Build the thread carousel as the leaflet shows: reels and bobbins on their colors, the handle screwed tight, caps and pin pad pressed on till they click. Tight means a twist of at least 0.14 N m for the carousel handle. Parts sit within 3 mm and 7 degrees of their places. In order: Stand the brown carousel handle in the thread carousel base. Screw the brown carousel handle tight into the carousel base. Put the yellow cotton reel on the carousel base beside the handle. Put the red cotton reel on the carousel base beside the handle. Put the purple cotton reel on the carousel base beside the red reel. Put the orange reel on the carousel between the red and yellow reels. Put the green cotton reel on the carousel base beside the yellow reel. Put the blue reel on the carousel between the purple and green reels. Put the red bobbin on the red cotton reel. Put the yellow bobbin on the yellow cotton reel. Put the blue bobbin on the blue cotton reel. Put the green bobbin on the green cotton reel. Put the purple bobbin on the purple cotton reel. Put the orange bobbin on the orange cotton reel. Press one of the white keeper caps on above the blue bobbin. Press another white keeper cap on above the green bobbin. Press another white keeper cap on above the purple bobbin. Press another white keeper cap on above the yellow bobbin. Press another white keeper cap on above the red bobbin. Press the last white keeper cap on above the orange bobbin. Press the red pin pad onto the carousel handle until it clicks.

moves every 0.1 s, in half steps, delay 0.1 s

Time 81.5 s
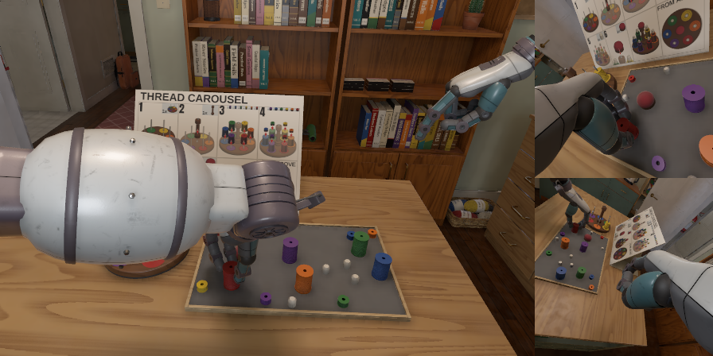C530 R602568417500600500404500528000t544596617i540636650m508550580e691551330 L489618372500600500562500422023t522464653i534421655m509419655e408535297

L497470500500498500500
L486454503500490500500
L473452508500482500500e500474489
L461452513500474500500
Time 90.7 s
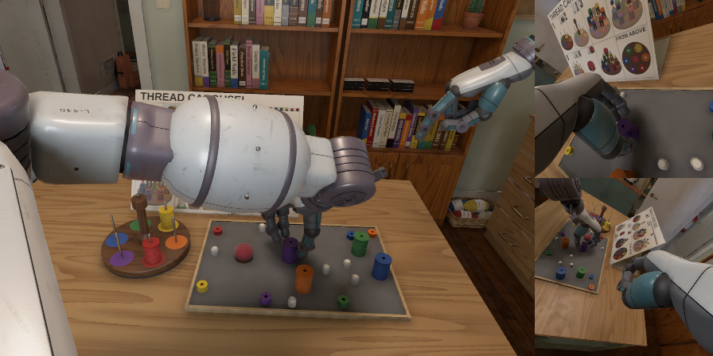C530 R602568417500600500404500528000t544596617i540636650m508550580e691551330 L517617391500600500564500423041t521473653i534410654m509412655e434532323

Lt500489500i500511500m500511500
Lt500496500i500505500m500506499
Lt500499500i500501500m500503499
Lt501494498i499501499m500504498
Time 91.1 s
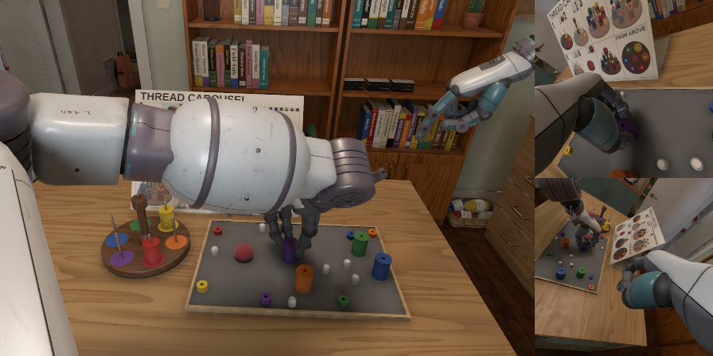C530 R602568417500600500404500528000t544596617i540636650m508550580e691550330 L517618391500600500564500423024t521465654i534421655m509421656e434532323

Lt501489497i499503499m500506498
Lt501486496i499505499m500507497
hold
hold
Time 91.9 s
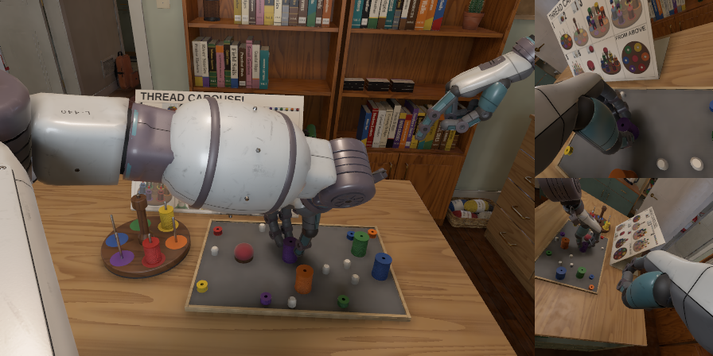C530 R602568417500600500404500528000t544596617i540636650m508550580e691551330 L517616391500600500564500423022t522463653i534421655m509421655e433531322

L466458495500494500500
L442454495500490500500e461478460
L421454494500488500500e452478449
L406458495500486500500e444486442
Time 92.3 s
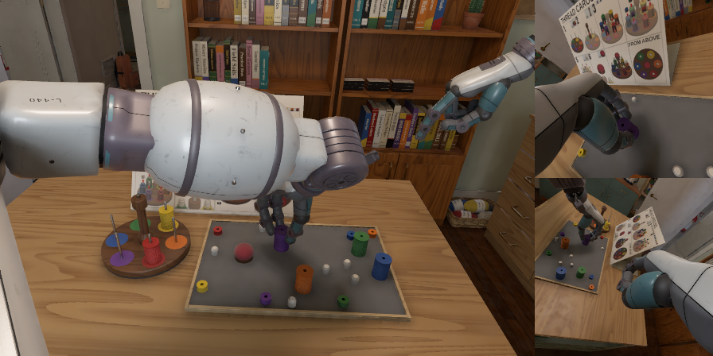C530 R602568417500600500404500528000t544596617i540636650m508550580e691551330 L508608390500600500567500426022t522463653i534421655m509421655e426527315

L401462492500486500500e443492438
L398464492500484500500e444496437
L396466491499484501500e448498438
L395468492499484501500e451500438
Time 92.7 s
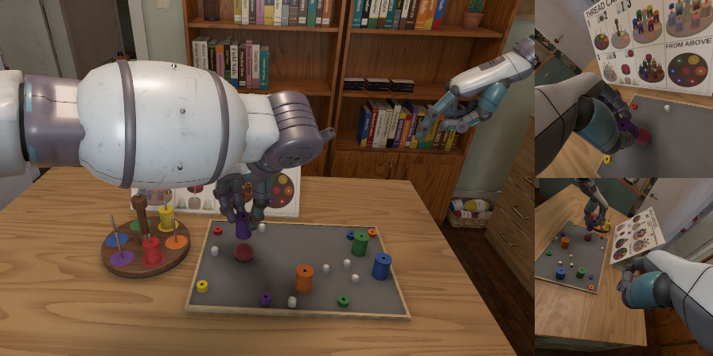C530 R602568417500600500404500528000t544596617i540636650m508550580e691551330 L488600389501600501575500434022t522463653i534421655m509421655e414527302

L395470492499484501500e454500438
L395472492500484500500e458504439
L394474494500482500500e461506442
L392478492499482501500e463510443
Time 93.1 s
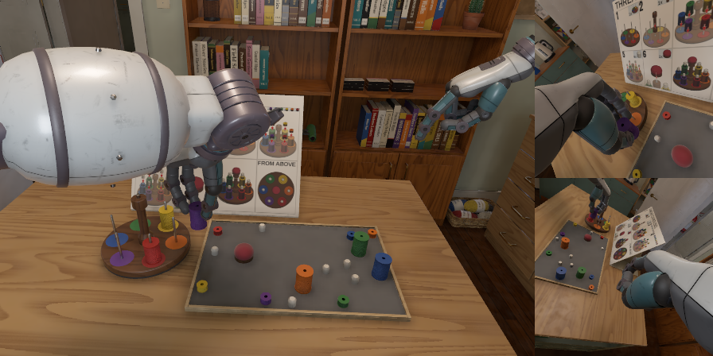C530 R602568417500600500404500528000t544596617i540636650m508550580e691551330 L466594387501600500582500443022t522463653i534421655m509421655e405527289

L395478492499484501500e467512447
L401484492499486501500e470514450
L408490493501486501500e476516458
L421498494501486501500e480514465
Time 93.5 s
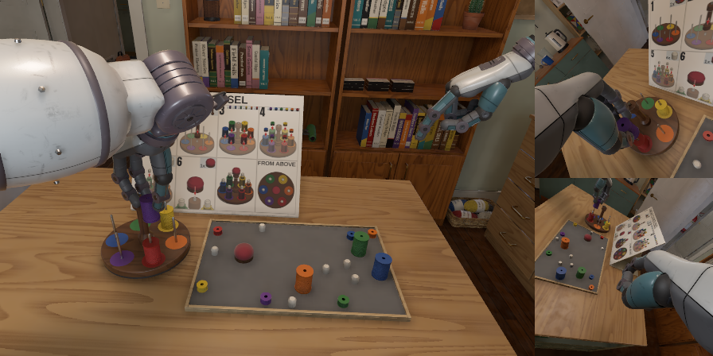C530 R602568417500600500404500528000t544596617i540636650m508550580e691551330 L447590385501600499587499451022t522463653i534420655m509421655e400529281

L436506495501490501500e485512472
L456516497499494501500t499489497i499506498
L474522498499496501500
L489526500
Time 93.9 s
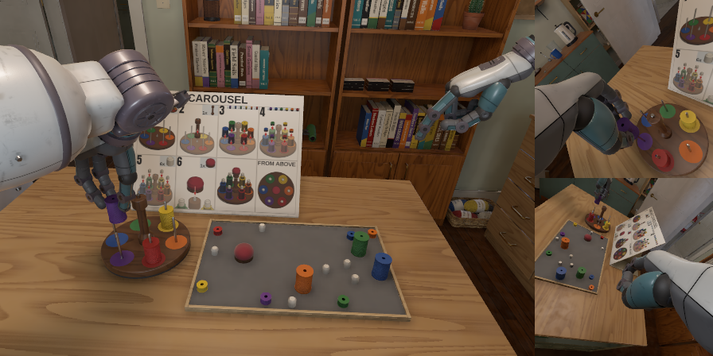C530 R602568417500600500404500528000t544596617i540636650m508550580e691551330 L433592384500600499591499458022t521464653i534421655m509421655e397533275

L496524502
L500516500501500501500
hold
hold
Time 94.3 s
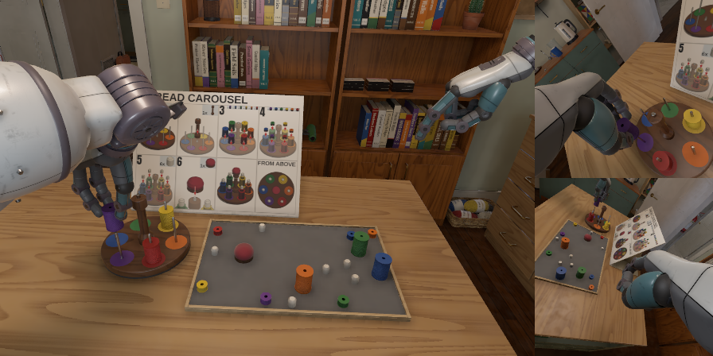C530 R602568417500600500404500528000t544596617i540636650m508550580e691551330 L432596384500600500591500459022t520464653i534421654m509421655e396534275

hold
L500504500
L500508497t502488497i499504499
L500512497
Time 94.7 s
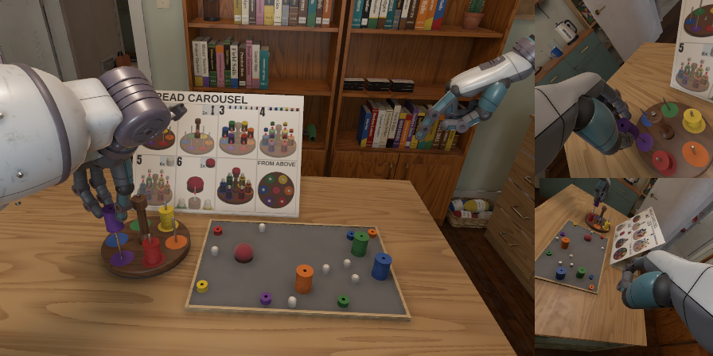C530 R602568417500600500404500528000t544596617i540636650m508550580e691551330 L432596384500600500591500458022t520464653i534421654m509421655e396534275

L500514500
L500514500
L500512500
L500508500
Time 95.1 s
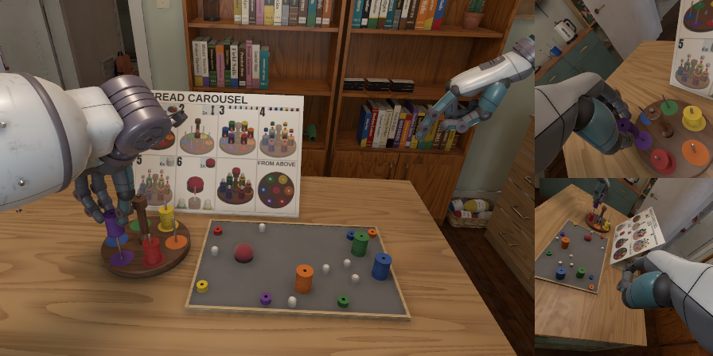C530 R602568417500600500404500528000t544596617i540636650m508550580e691551330 L432599384500600500591500458023t521464653i534421654m509421655e396536275

hold
hold
hold
L500512500
L500524500e502502504
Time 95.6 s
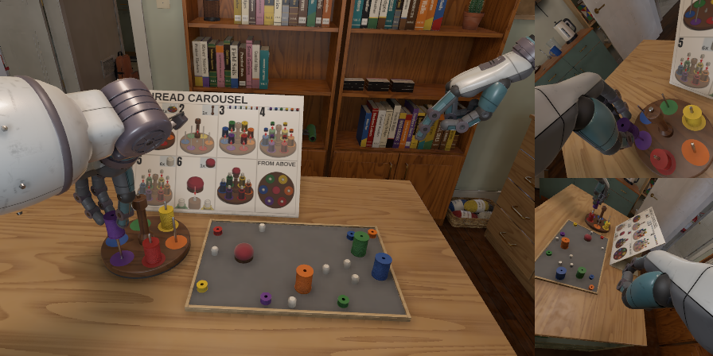C530 R602568417500600500404500528000t544596617i540636650m508550580e691551330 L432600384500600500591500458023t521464653i534421654m509421655e396536275

L500538500e500504503
L501540501
L500544500
L499542501
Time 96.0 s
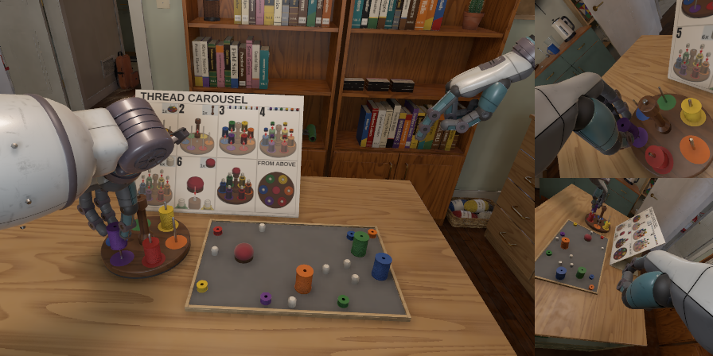C530 R602568417500600500404500528000t544596617i540636650m508550580e691551330 L432608384500600500591500459023t521464653i534421654m509421655e396538276

L500536500
L500528500
L500518500
L500512500t500491498i500504499m500505498
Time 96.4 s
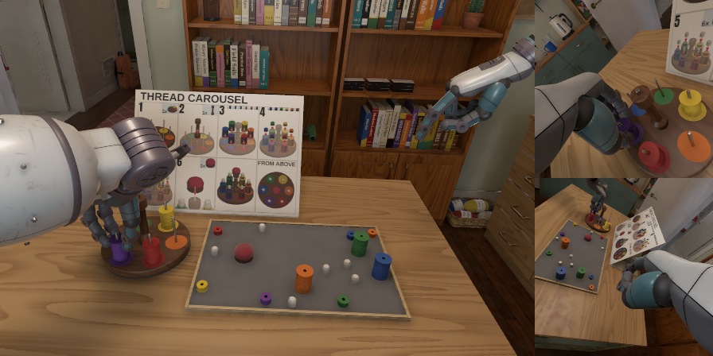C530 R602568417500600500404500528000t544596617i540636650m508550580e691551330 L432615384500600500591500458023t521464653i534421654m509421655e396540276

Lt500497500i500501500m500502500
Lt500501500i500499500m500499500
hold
Lt500501500i500499500m500499500
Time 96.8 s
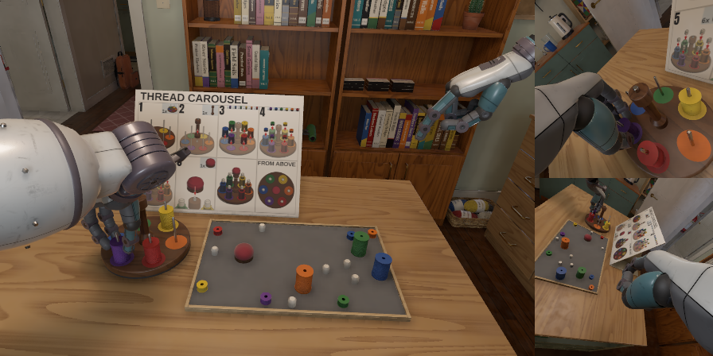C530 R602568417500600500404500528000t544596617i540636650m508550580e691551330 L432615384500600500591500458025t521465654i534420655m509420655e396541276

Li500499500m500499500
Lt500503500i500497500m500497500
Lt501506499i500493500m500492499
hold
Lt500504500
Lm500499500
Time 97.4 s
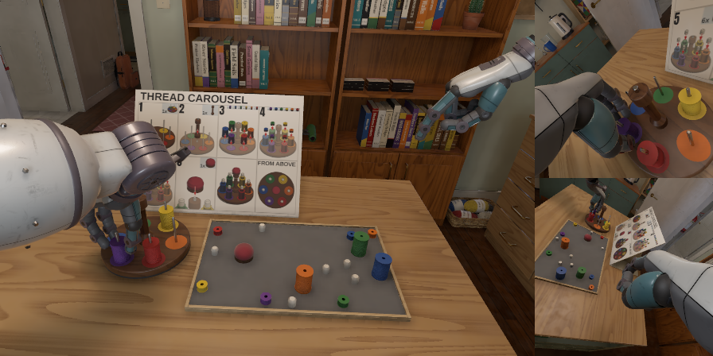C530 R602568417500600500404500528000t544596617i540636650m508550580e691551330 L432615384500600500591500458038t522471653i534413655m509412654e396541276

hold
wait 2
L500484500
L500468500t500501500i500498500m500499500e501482496
L506452497t500503500i500496500m500497500
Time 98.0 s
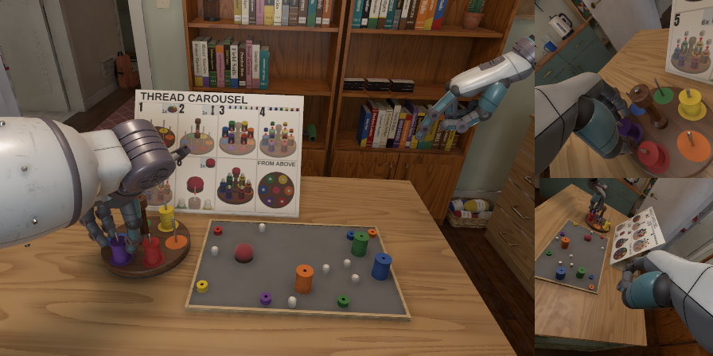C530 R602568417500600500404500528000t544596617i540636650m508550580e691551330 L432613384500600500591500458040t521473653i534412655m509412655e396541276

L512446493500504500500
L529446483500510500500t500502500
L544454476500514500500
L565462465500520500500e500482489
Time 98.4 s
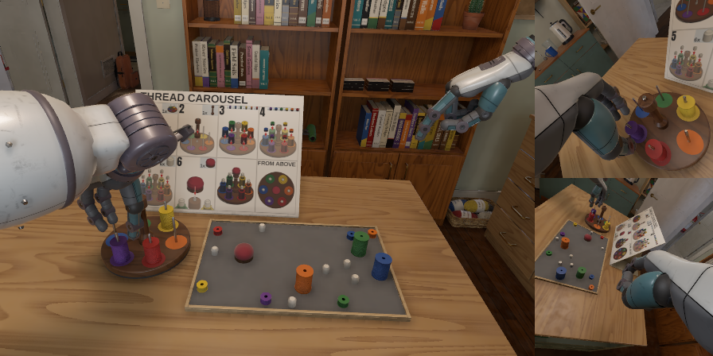C530 R602568417500600500404500528000t544596617i540636650m508550580e691551330 L436603382500600501589501454046t521475653i534409655m509409655e396537274

L581468458499524499500e500496494
L593478453499528499500e497508497
L596488456499530499500
L602496461499532499500
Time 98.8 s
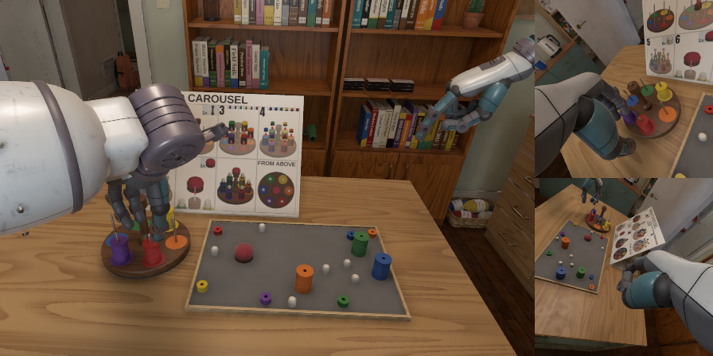C530 R602568417500600500404500528000t544596617i540636650m508550580e691551330 L453597373500600501580501440046t521475653i534409655m509409655e395536273

L605502467497532500500
L607506474499532499500e521482536
L608508481499532499500
L609510489499532499500
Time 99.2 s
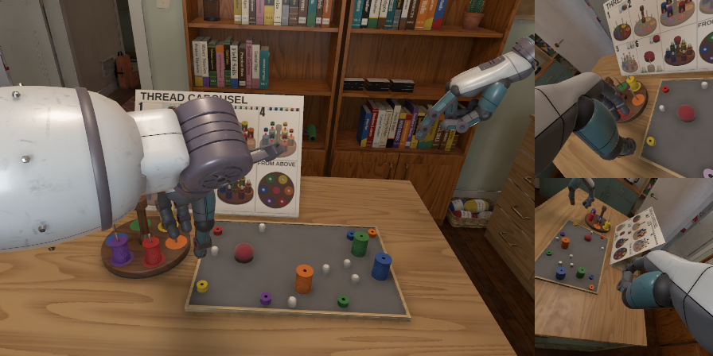C530 R602568417500600500404500528000t544596617i540636650m508550580e691551330 L477597366499600500562501421046t521475653i534409655m509409655e399533280

L609514495499532499500e536486561
L611514505500532497500e540486565
L609516509500530497500e548486569
L607518515499528499500e548492572
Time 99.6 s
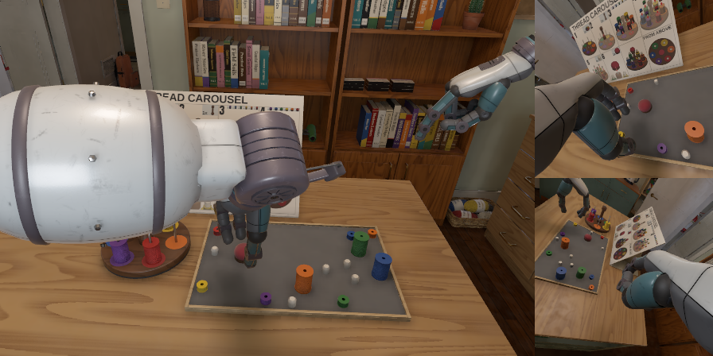C530 R602568417500600500404500528000t544596617i540636650m508550580e691550330 L500600367500600500543500410046t521475653i534409655m509409655e407530294

L601522518500528500500e552496570
L588524520501526499500e546500559
L573530516500522497500
L551530512500514497500
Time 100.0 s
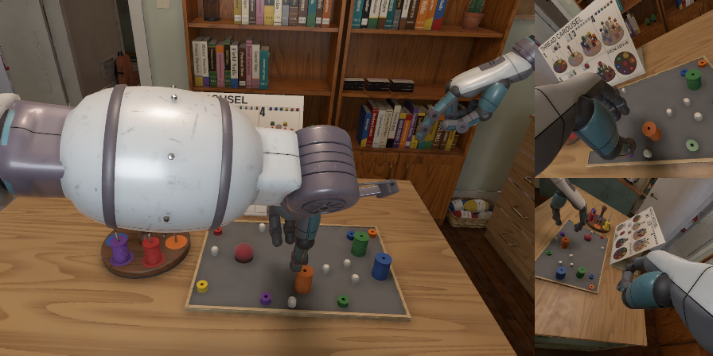C530 R602568417500600500404500528000t544596617i540636650m508550580e691551330 L517604370499600500528500404046t521475653i534409655m509409655e416530305

L536534509501510499500
L517530505
L506526503
L500516500
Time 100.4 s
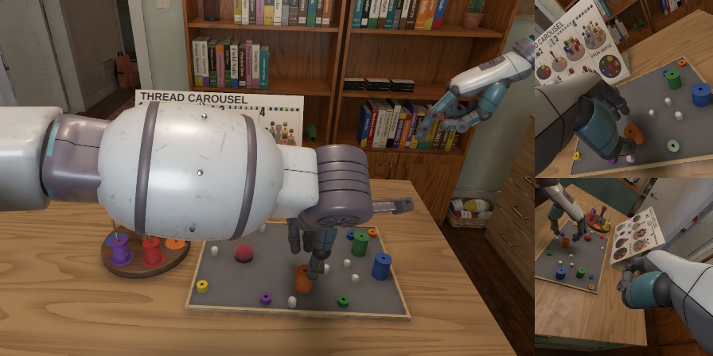C530 R602568417500600500404500528000t544596617i540636650m508550580e691551330 L523611371499600500522500402046t521475653i534409655m509409655e420534311

hold
hold
hold
L500508500
L497514500
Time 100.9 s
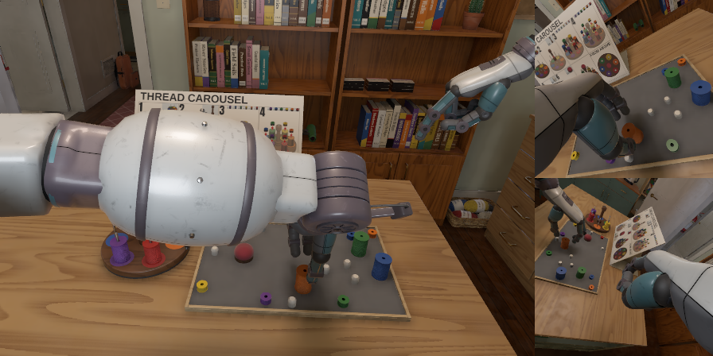C530 R602568417500600500404500528000t544596617i540636650m508550580e691551330 L523611371500600500522500402046t521475653i534409655m509409655e420534311

L497522500e499506501
L500522500e500504503
L503520500
L500516500t500497500i500502500m500502500
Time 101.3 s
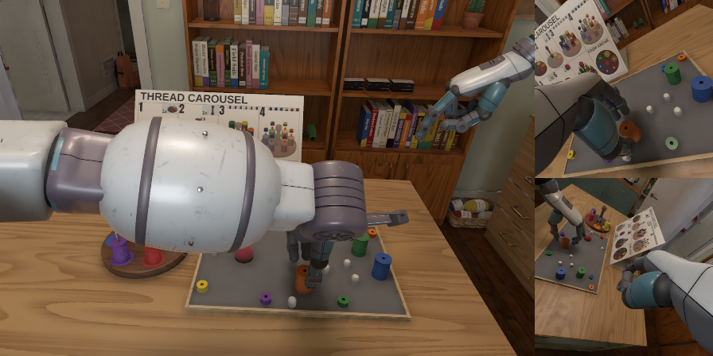C530 R602568417500600500404500528000t544596617i540636650m508550580e691551330 L523616371500600500522500402046t521475653i534409655m509409655e421536312

L499510501t500494500i500506500m500506500
L500506500t500490500i500509500m500509500
L500504500t500489500i500511500m500510500
Lt500489500i500511500m500511500
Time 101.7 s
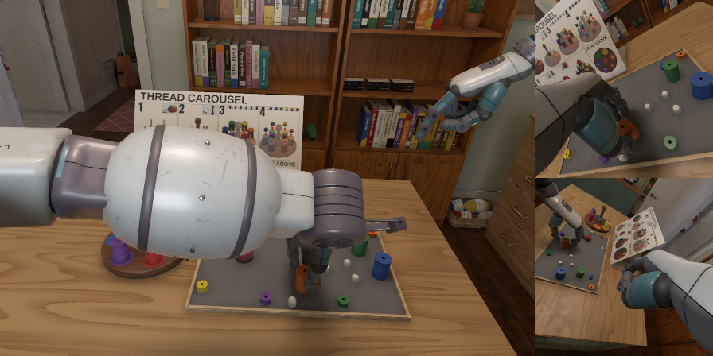C530 R602568417500600500404500528000t544596617i540636650m508550580e691551330 L523618371500600500522500402032t521468653i534416655m509416655e421537313

L500500500t500489500i500511500m500511500
Lt500498499i499501499m500501499
Lt501493497i499501498m499502497
Lt502488496i498502498m499503497
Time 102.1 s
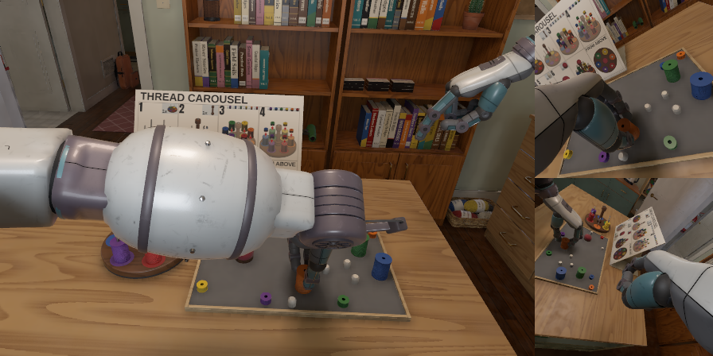C530 R602568417500600500404500528000t544596617i540636650m508550580e691551330 L523618371500600500522500402024t521465654i534421655m509420655e421537312

Li499505499m500505498
Lt501489497i499506499m500506498
Li499507498
hold
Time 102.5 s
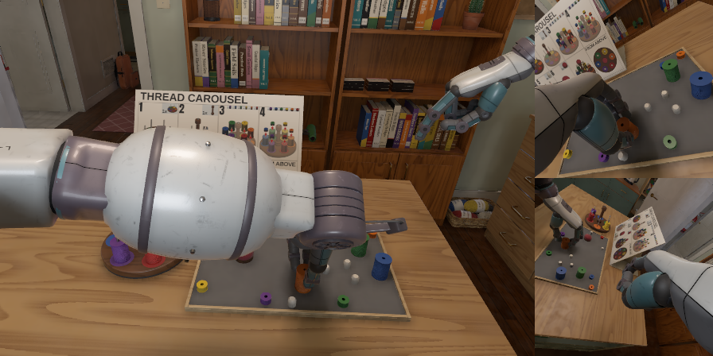C530 R602568417500600500404500528000t544596617i540636650m508550580e691551330 L523618371500600500522500402023t522463653i534420655m509420654e421537313

hold
L497484500
L493468502
L479454508500504500500e479480472
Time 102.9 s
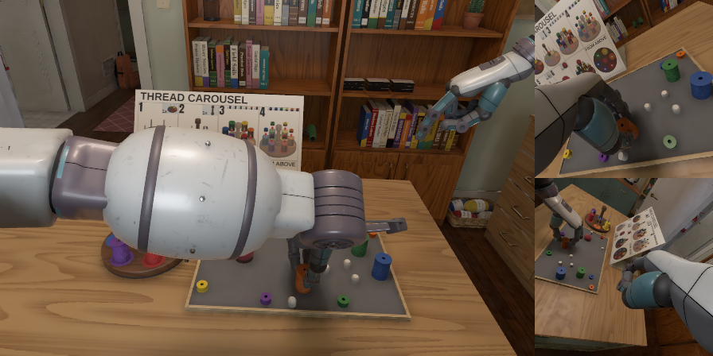C530 R602568417500600500404500528000t544596617i540636650m508550580e691551330 L523617371500600500522500402023t521464653i534421654m509420654e420537312

L461450515500508500500e463478455
L434448526499512499500e451484435
L415448532499514499500e439496421
L402452537500518500500e439504416
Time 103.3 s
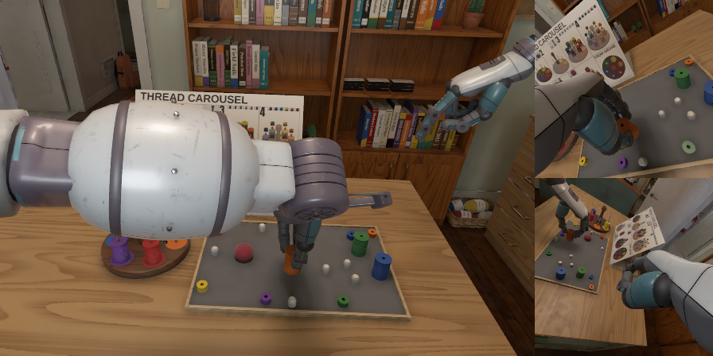C530 R602568417500600500404500528000t544596617i540636650m508550580e691551330 L513606375500600500516500401023t521464653i534421654m509420654e411533300

L399454540500518500500e445504418
L395460542500518500500e451514424
L395460542500518500500e458516431
L394466540500520500500e465514437
